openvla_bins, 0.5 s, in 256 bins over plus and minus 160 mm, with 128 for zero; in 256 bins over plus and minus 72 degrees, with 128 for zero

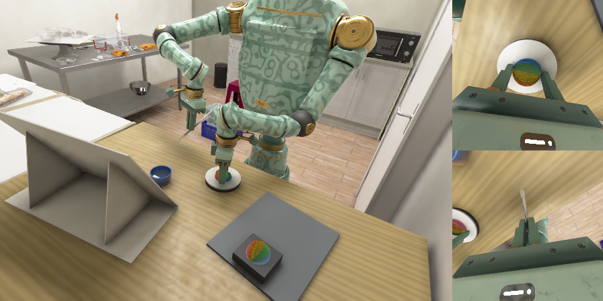R -136 -91 971, -15 86 48, -58 -47 66, 6. L -8 79 850, -7 84 53, -15 52 -84, 59. Base. Camera 554, 7 -84 -54

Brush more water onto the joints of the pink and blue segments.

128 128 128 128 128 128 0 128 127 128 128 128 128 124 128 128 128
